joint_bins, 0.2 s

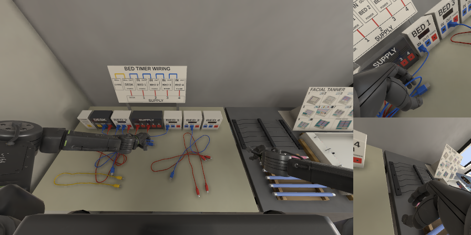R joints 79 87 -125 131 12 -65 124, 359 -380 133, 10 10 -99, 71 -71 0, 27, tips 13 19 104, 17 59 105, 3 59 105, -11 59 102, -23 62 91. L joints 75 50 -124 110 10 -41 105, 456 173 66, -2 -14 -99, -99 13 0, 28, tips 13 -19 105, 18 -59 105, 3 -60 105, -11 -59 102, -23 -61 92. Torso joints 840. Base. Head 0 50. Camera 130 -1 705, 64 0 -77, 0 -100 0

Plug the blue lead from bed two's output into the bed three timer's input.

128 128 128 128 128 128 128 88 128 128 128 128 128 128 128 128 128 128 128 128 128 128 128 127 122 130 127 130 124 129 86 128 128 128 128 128 128 128 128 128 128 128 128 128 128 128 128 128 128 128 128 128
